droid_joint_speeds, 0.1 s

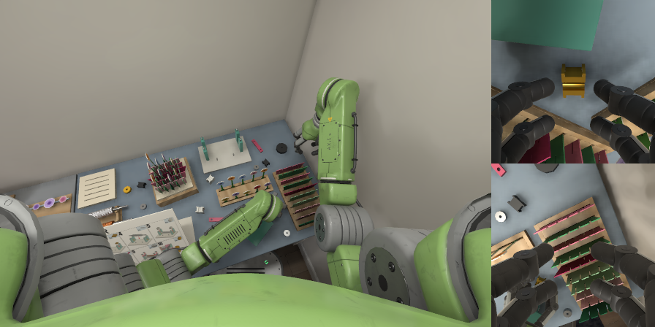R joints 4 -25 86 52 125 143 -143, 483 -220 243, 5 1 -100, -11 -99 -2, 30, tips 18 -23 146, 18 23 146, -18 23 146, -18 -23 146. L joints -54 -13 16 92 146 88 85, 343 -109 37, 31 -21 -93, 55 83 0, 32, tips 18 25 147, 18 -24 147, -18 -24 147, -18 24 146. Torso joints 802. Base. Head 0 62. Camera 96 -1 850, 47 0 -88, 0 -100 0

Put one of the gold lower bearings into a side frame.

[0.00, 0.00, 0.00, 0.00, 0.00, 0.00, 0.00, 0.76, 0.000, 0.000, 0.000, 0.000, 0.000, 0.000, 0.000, 0.000, 0.000, 0.000, 0.000, 0.000, 0.01, 0.06, -0.09, -0.12, 0.07, -0.18, 0.09, 0.74, 0.000, 0.000, 0.000, 0.000, 0.000, 0.000, 0.000, 0.000, 0.000, 0.000, 0.000, 0.000, 0.000, 0.000, 0.000, 0.00, 0.00, 0.00]
